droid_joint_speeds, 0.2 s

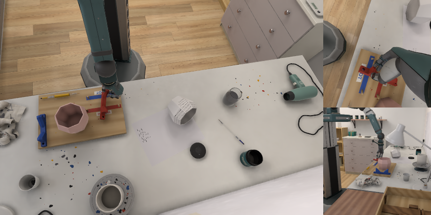R joints -17 88 65 26 -65, 552 124 75, -8 -59 -80, 12 79 -60, 14, tips 13 32 123, 21 60 125, 4 62 123. Torso joints 904. Base. Camera 959 308 891, -40 9 -91, -5 99 12

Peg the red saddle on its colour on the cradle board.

[-0.05, -0.15, 0.34, -0.44, 0.66, 1.00, 0.001, 0.005, 0.001, -0.001, -0.003, -0.005, 0.000, 0.000, 0.000, 0.000, 0.000, 0.000, 0.00]
